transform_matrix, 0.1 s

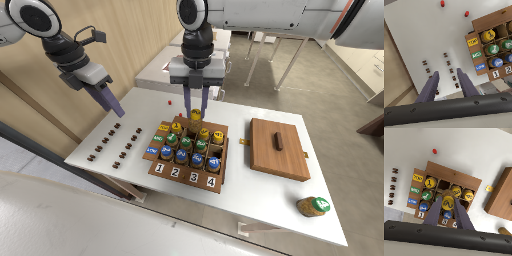R 446 88 194, -1 -1 -100, 18 -98 0, 34. L 395 363 188, 11 -2 -99, -21 -98 0, 51. Base. Head 15 51. Camera 143 20 501, 61 16 -78, 26 -97 0
right matrix: 0.984 0.179 -0.010 0.446 0.179 -0.984 -0.005 0.088 -0.011 0.004 -1.000 0.194; gripper: 0.034
left matrix: 0.973 -0.207 0.105 0.395 -0.206 -0.978 -0.021 0.363 0.107 -0.002 -0.994 0.188; gripper: 0.051
base: 0.000 0.000 0.000
head: 0.260 0.892

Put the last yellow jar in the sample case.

right matrix: 0.984 0.178 0.002 0.459 0.178 -0.984 0.000 0.109 0.002 0.000 -1.000 0.166; gripper: 0.030
left matrix: 0.973 -0.207 0.105 0.395 -0.206 -0.978 -0.022 0.363 0.107 0.000 -0.994 0.189
head: 0.259 0.891
